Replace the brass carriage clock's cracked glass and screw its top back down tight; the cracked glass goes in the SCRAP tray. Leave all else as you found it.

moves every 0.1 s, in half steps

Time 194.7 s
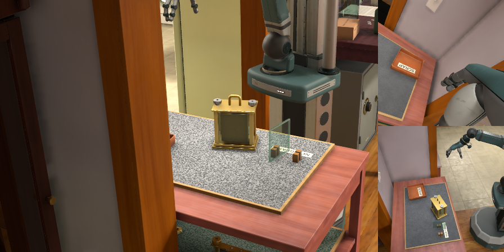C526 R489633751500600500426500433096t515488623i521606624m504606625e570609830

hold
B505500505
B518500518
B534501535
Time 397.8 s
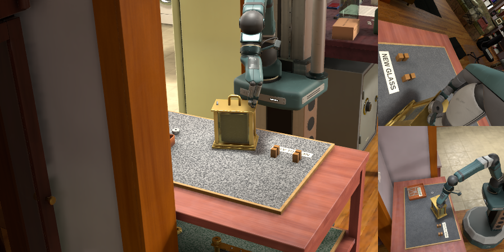C526 R541682671490599510499510401009t513529624i515562625m506543570e558617782

R494498500499536480500m500500497
Rm500500497
hold
Rt506517495m500500497
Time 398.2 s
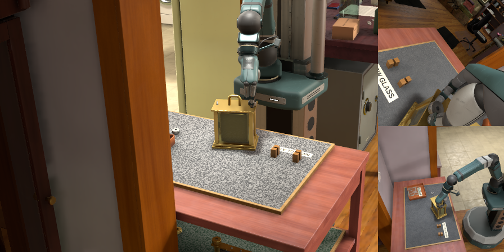C526 R540681671504599510478511403008t512529624i515562625m506543566e557617782

R498500501
hold
R498498501498498501500t503508498i501493498
R500498500501494504500t499500500i500499500m500500501
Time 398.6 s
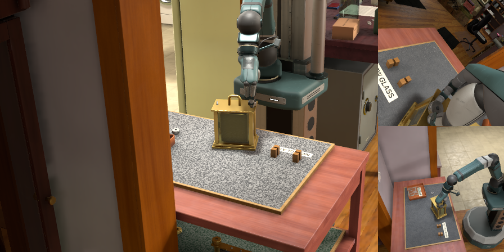C526 R540682671504599510479510403008t513529624i515562625m507543564e557617782

R502498499502478511500t499498500i500502500
R504500499502458524500t500496500i500504500
R507500502499440535500
R510500505495426546500t500498500i500502500
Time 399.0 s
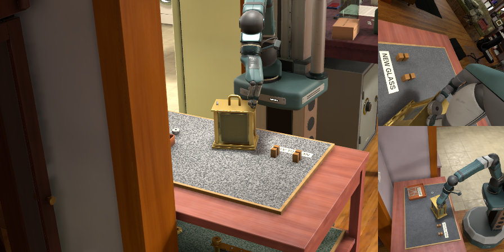C526 R540681671484598509506510401015t513525625i515566625m507543565e558617782

R509502508486420554500m500500502
R509506511477422559500t501499500i500501500m500500505
R508506512472434559500t502500500m500500503
R506506510471450549500i500501500m500500502
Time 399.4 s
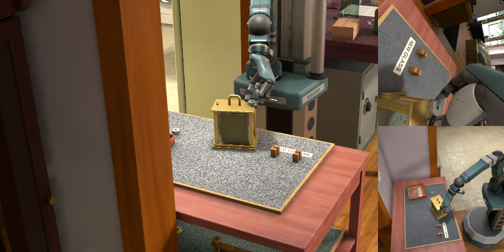C526 R541682672448582476554509416016t514524625i515568625m507543569e561613792

R505504506478470532500i500501500m500500502
R503502503489486515500
Rm500500502
Rm500500502
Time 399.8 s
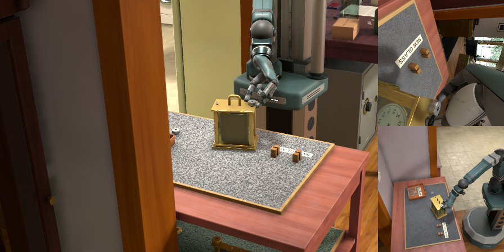C526 R541682672441570460563510423016t514524625i515569625m507543571e562611796

Rm500500502
Rt501506500i500496500m500501503
R500500500502502499500
R500500500503502497500t501506500i500496500
R499500498503504497500t500500499i500496500
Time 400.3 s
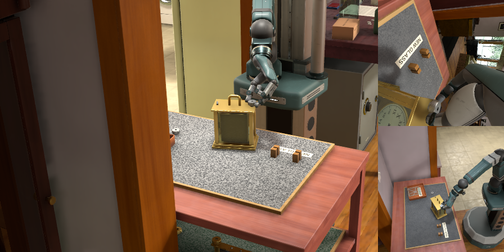C526 R541682672441571461563510423012t515528625i515566625m507544574e562612796

R497498497510512487500t500499499i500496500
R498496494521526472500t500503499i499500500
R495496491527544455500t501509498i501495498m500500499
R491494489528564444500t501515497i502489497m500500497
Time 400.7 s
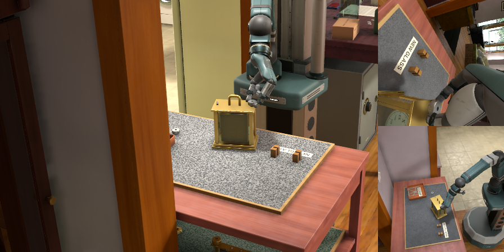C526 R541682672449583477554510416011t515528624i515564625m507544574e560613790

R491494489523576441500t502517495i503486495
R491496492514582443500i502486496m500500497
R489498496505578451500t504517495m500500497
R490498498500568460500t506517495i501488496m500500497
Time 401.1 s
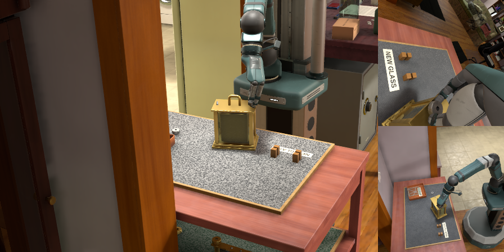C526 R541682671490599510499510401009t511529624i516562625m507544570e558617782

R492498499498548473500m500500497
R494500500498522489500
Rt509518495m500500497
hold
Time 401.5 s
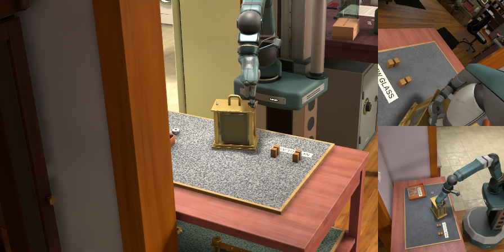C526 R541681671504599510479510403009t510529624i516562625m507544567e557617782

Rt511518495m500500497
Rt505509498i500494498m500500499
Rt499500500i500499500m500500502
Rt499498500i500502500m500500502
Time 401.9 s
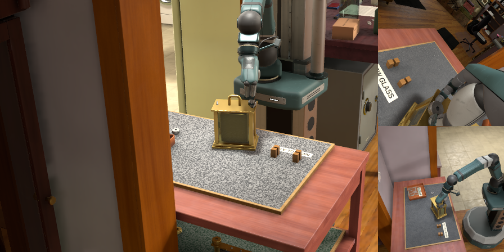C526 R541681671504599509479510403010t510528624i516563625m507544565e557617782

Rt500496500i500504500
Rt502493500i500508500m500500502
R498500501t504494500i499508500m500499505
Rt504497500i499505500m500500506
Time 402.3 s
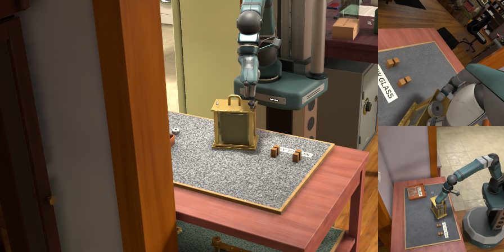C526 R540682671504599510479510403020t511522624i516570625m507544568e557617782

Rm499500505
R500488500t502500500
R500470500m500500502
R495448504500502500500m500500501
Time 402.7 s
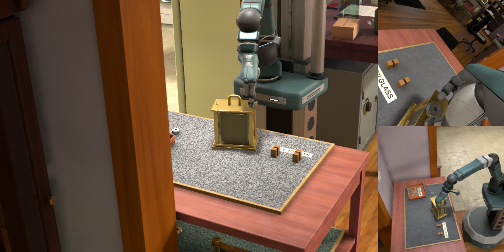C526 R540679671504599510479510403022t514521624i515572625m506544573e557617782

R487430506
R465434514500506500500
R433458526498514501500
R409492536496518501500
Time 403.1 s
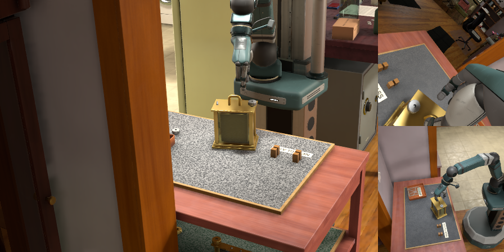C526 R533666675504600509473510404022t515521624i515572625m506544574e556616785

R399524539497518503500
R398548541498520501500
R399560539498520501500
R404564538497518503500
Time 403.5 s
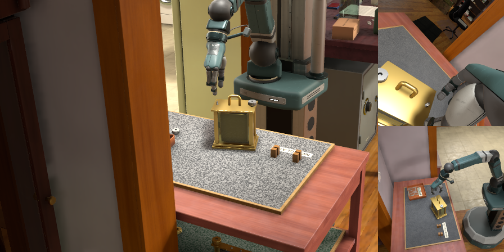C526 R515673682504600506461508408022t515521624i515572625m506544574e552615789

R405568537497516503500
R408574537498516504500
R411578537497516503500
R418578534498516501500
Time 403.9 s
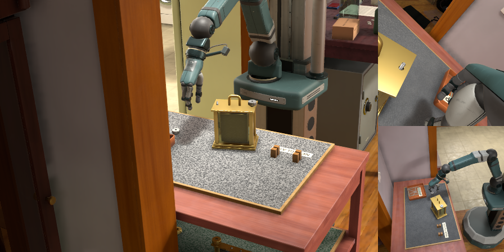C526 R493690690503600504449505414022t515521624i515572625m506544574e547616789

R425576530498514501500
R440566525500510503500
R458550518500506503500
R477532510
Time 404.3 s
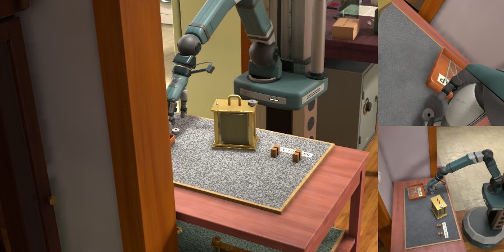C526 R482703695503600503442504418022t515521624i515572625m506544574e541618786

R490514503498502501500
R497502503
hold
hold
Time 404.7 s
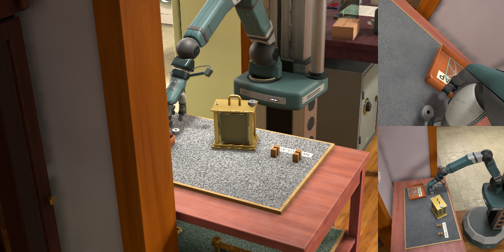C526 R480706696502600502441503419022t515521624i515572625m506544574e540619786

hold
R500518500
R497534500
R497538500
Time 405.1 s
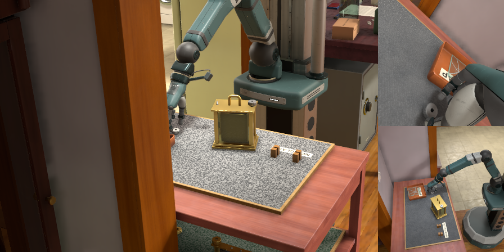C526 R479710695502600503441503419022t515521624i515572625m506544574e539620785

R500532500
R500518500
R500506500
hold
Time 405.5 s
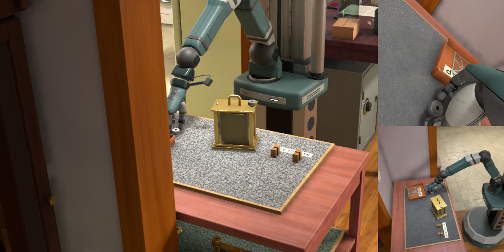C526 R479714695502600503441503419022t515521624i515572625m506544574e538621783

hold
Rt501505500i500497500
hold
R500500500i500497500
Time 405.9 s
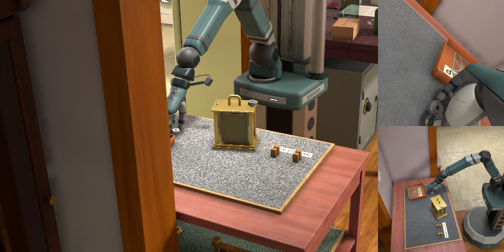C526 R479714696502600502441503419017t515525624i515570625m506544574e539620783

Rt500504500i500497500
Ri500497500
Rt500504500i500497500
Rt500504500i500497500
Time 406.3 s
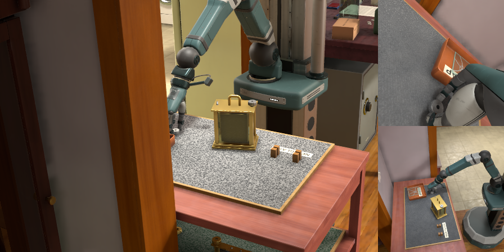C526 R479714695502600503441503419012t515528624i516567625m506544574e538621783

Rt500504500i500497500
Rt499500500i500501500
Rt500503499i500497499
Rt501507498i501493498m500500497
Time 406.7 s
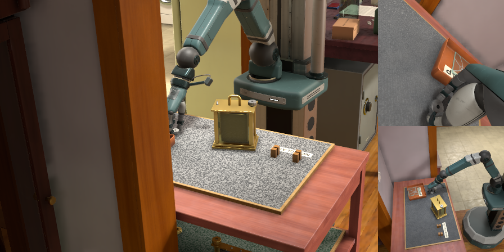C526 R479714695502600503441503419010t515530624i516567625m506544574e538620783

Rt501509497i501490497
R500496500i501491498m500500497
R500476500m500500497
R506452498500498500500m500500497
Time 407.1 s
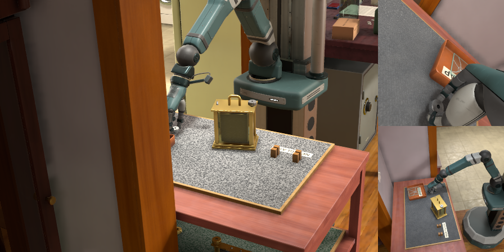C526 R479711695502600503441503419009t516531624i516565625m506544569e539620784

R528430486500494500500t500508498m500500497
R552416474500488500500m500500497
R571408463500484500500
R581406456500482500500m500500497
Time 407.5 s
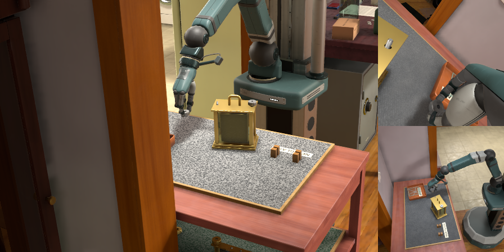C526 R491693689501600503449503414009t515531624i516565625m506544566e545617788

R587408454499482498500
R590416454499482498500
R586430455497482500500t501508498m500501498
R577448460500484500500
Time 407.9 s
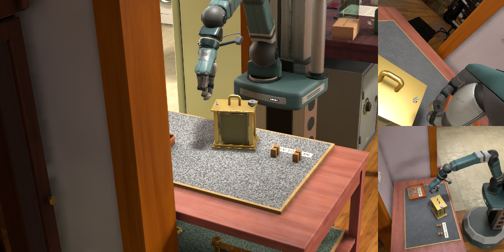C526 R507678681501600502459502409009t515531624i516565625m506544564e551615788

R552480474500490500500
R528508486
R512514495499498498500
hold
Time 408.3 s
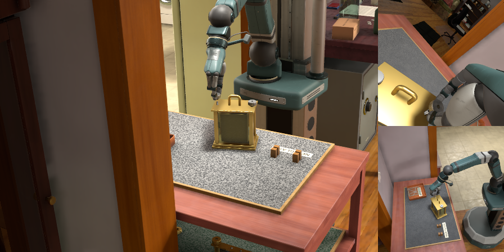C526 R514676677501600502464502407009t516531624i516565625m506545563e552615787

hold
hold
R500506500
R503512500
R501514502
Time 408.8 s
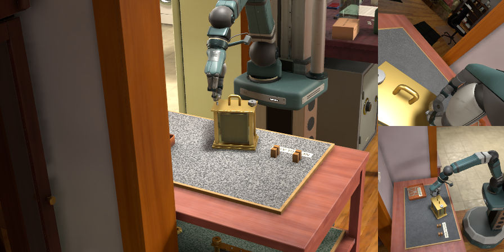C526 R514678677501600502464502407009t516531624i516565625m506545563e552615787

R501512502
hold
R500502500
hold
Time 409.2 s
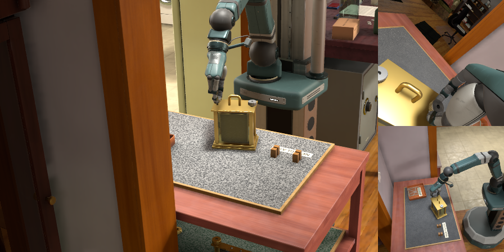C526 R514679678501600502464502407009t516531624i516565625m506545563e552615787

R498500501500500500500
hold
hold
R500504500
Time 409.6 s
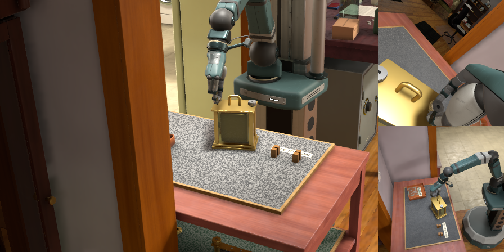C526 R514679678501600502464502407009t516531624i516565625m506545563e552615787

R500508500
R500508500
hold
hold
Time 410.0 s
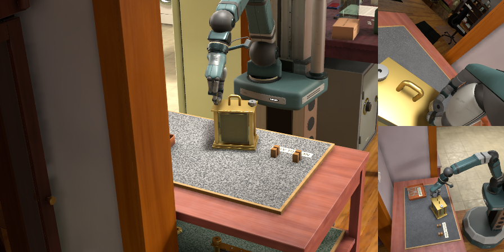C526 R514681678501600502464502407009t516531624i516565625m506545563e552616787

R497500497499510493500t500511497i501490497
R495500497500522484500i501489497
R493500498493542474500
R491500502486558465500t501513497
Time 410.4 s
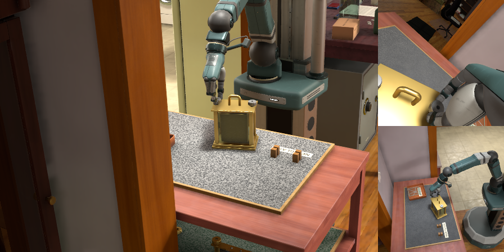C526 R514681677512599499449505414010t515529624i515563624m506545562e551616786

R492500507479568460500t501513497i501491498
R494502508475566461500
R495502507482542476500
R497500503
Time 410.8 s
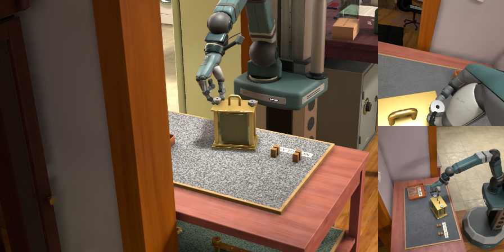C526 R514680678531592474420510441009t515530624i515564625m506545562e553614791

R497500500499502498500
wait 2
Rt501510497i501493498
Rt500504499i500498499
Rt500499500i500501500
Rt500497500i500503500
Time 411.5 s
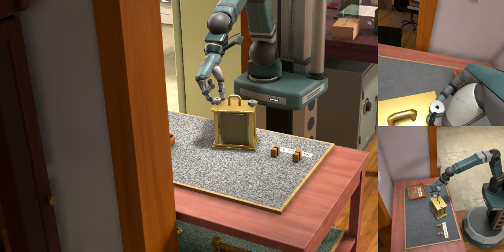C526 R514680678531591474420510442011t515528625i515565625m506545562e553614791

Rt500496500i500505500
hold
Rt500497500i500502500m500499502
Rm500499506
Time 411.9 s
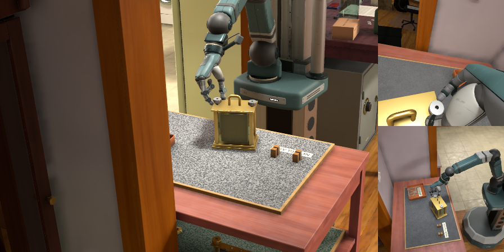C526 R513681678531591474420510442017t514525625i515569625m506545563e552614791

R500496500t501499500i500501501m500500507
R502484499498496504500m500500506
R500470497497490508500m500500502
R497472490493480522500m500500502
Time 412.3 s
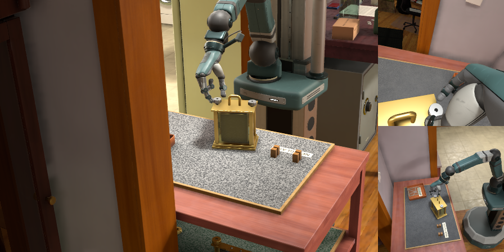C526 R513677677529592474421507439019t515524625i515571626m506544570e553614792

R490484479487468535500m500500502
R488492474485464544500
R489494475487466546500m500500502
R493502485491478532500m500500502
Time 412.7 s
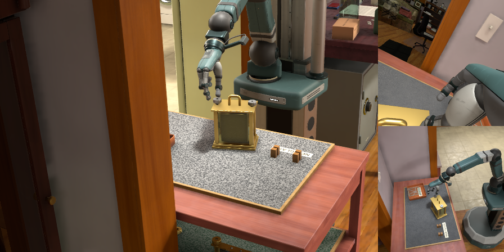C526 R510675672508595470441480422018t515523625i515571626m506544572e553613793

R496510493495490515500m500500502
hold
R500504500
R500504500500500500500
hold
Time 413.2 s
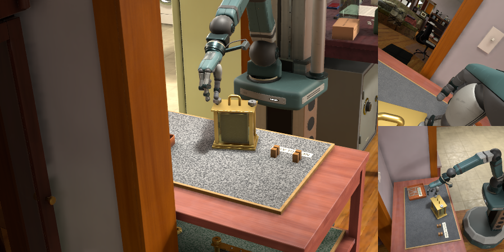C526 R510676671502595468446474420018t516524624i515570626m506543574e553613793

R499504498
Rt499499500
R496506498
R494506502500502500500t499499500
R492506509
R495506512
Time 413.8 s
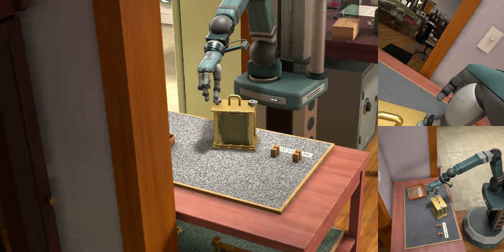C526 R509676672502595468446474420018t517524624i515570626m506543574e553613793

R500506516t497498500
R506504513t496497500
R510504512
R514504507t497495501
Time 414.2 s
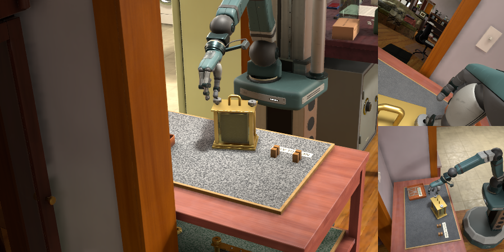C526 R510676675502595468446474420015t515527623i515570626m506543574e554612795

R517502501502498499500t498494501
R517502496500496500500t499493502
R516502491t501493502
R514504488t502493501
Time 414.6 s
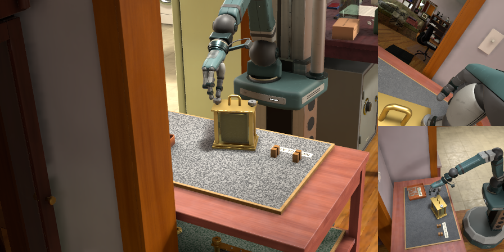C526 R513676674502595467448473419017t511525624i515570626m506543574e555612796

R510506484502498499500t504494501
R503506482t505495501
R498506483
R493508485499502498500t506498501
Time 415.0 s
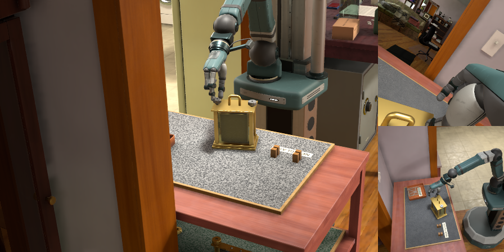C526 R514675671503595468449474418022t512520625i515570626m506543574e554613793

R488508489t506499500
R485510492t505501500
R483510496499504498500
R483510502t502503500
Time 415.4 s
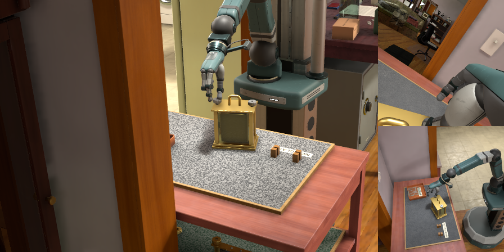C526 R511675670503595468447474419023t518519625i515570626m506543574e553614792

R484510506500504500500t500504500
R486508512t498504499
R492508515t496503499
R496506517500502500500t495501499
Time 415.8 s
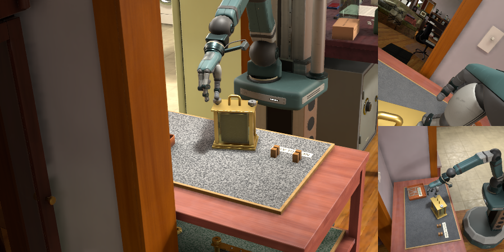C526 R509676672502595468446474420018t520524624i515570626m506543574e553613793

R500504516t494499500
R506502513t495498501
R511502509500500500500t495496501
R514502507500498500500
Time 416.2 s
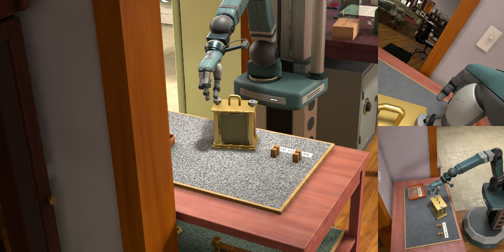C526 R510676674502595468446474420015t515527624i515570626m506543574e554612795

R515502503500498500500t498494501
R516502497500498500500t499493501
R516502491500498500500t500492501
R512502487500498500500t502493501
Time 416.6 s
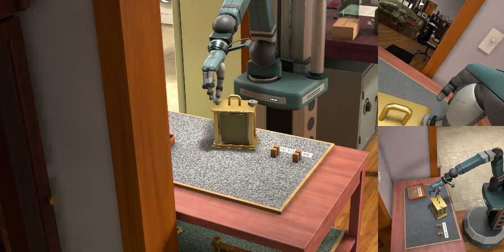C526 R513676674503595468447474419016t511525624i515570626m506543574e555612796

R510504484502498499500t503493502
R504504483t504494501
R498506483t505496501
R493508485t506497501
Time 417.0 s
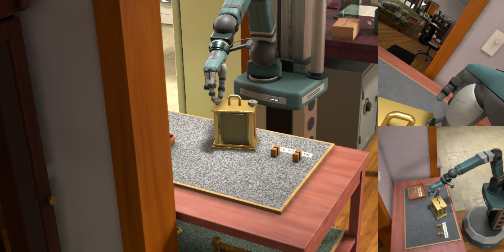C526 R514675672503595468448475418021t511520624i515570626m506543574e554613793

R490508488t506500501
R485508495497502500500t505501500
R483510499497504500500t504502500
R485510505t502503500
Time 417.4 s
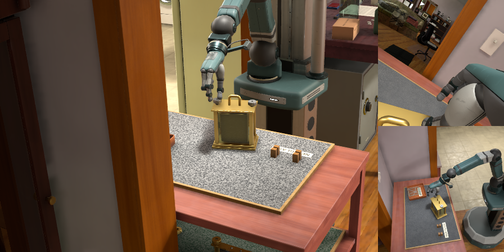C526 R511675670503595468447474419023t517519625i515570626m506543574e554613792

R488508505500502500500t499504500
R491506502500502500500
Rt495503499
R497506500t494502499
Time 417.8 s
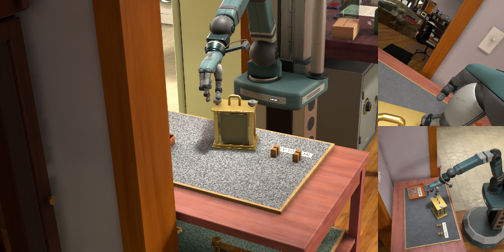C526 R510676671503595468446474420019t520522625i515570626m506543574e553613792

Rt494502499
Rt494501500
Rt494501500
hold
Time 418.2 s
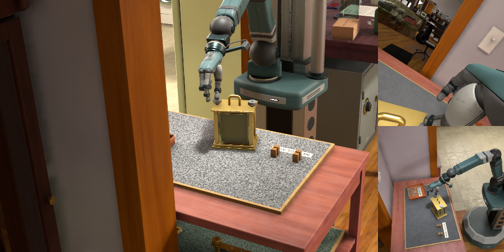C526 R510676671503595468446474420018t517524624i515570626m506543574e553613792

Rt495501500
R496506498t495500500
R493506501
R491506505500502500500
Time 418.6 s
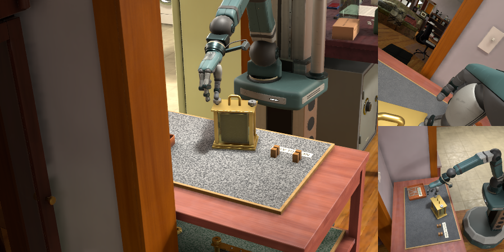C526 R510676671502595468446474420018t516524625i515570626m506543574e553613792

R492506509t495500499
R496506514
R502506514
R508504512
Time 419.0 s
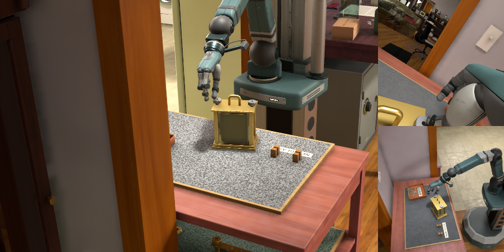C526 R509676674502595468445474420015t513527623i515570626m506543574e554613794

R512502508500498500500t497495501
R514502504t499494502
R517502498500498500500
R516502494500498500500t502493502
